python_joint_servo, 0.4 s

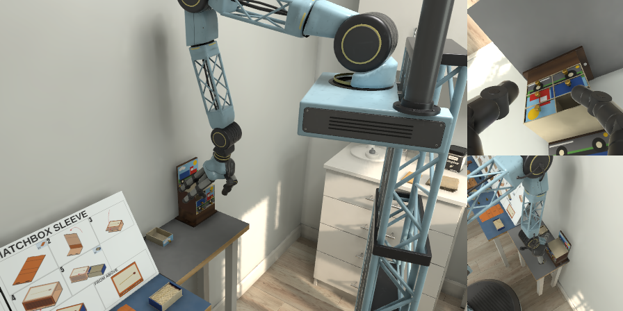R joints 8 72 -6 121 4 -29 -56, 541 -165 929, 24 -19 -95, 73 68 5, 63, tips 0 -44 176, 30 125 157, 0 42 178, -30 122 159. Torso joints 896. Camera 35 1046 1653, 31 -86 -40, -94 -34 1
arm.servo_j([0.147, 1.260, -0.112, 2.109, 0.074, -0.504, -0.981])
arm.gripper.move(0.063)
arm.move_thumb(0.000, -0.044, 0.176)
arm.move_index(0.030, 0.125, 0.157)
arm.move_middle(0.000, 0.042, 0.178)
arm.move_ring(-0.030, 0.122, 0.159)
torso.move(0.896)

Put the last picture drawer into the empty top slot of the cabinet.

arm.servo_j([0.282, 1.199, 0.036, 2.043, 0.234, -0.181, -0.768])
arm.move_ring(-0.030, 0.125, 0.157)
